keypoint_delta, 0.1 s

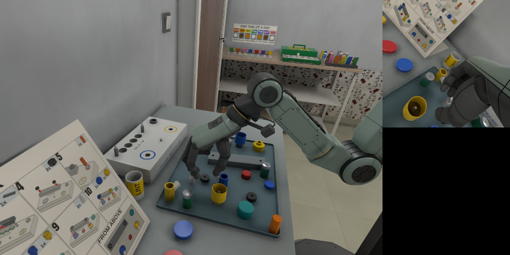R 57 408 492, 0 100 0, -100 0 -3, 35, tips 19 29 149, 31 83 150, 8 83 150, -13 48 80. Base. Camera 1291, 2 49 87, 100 -4 0

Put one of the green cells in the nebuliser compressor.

R496488496505501505496501495t500499500i500500500m500500500r500500500 B500500500
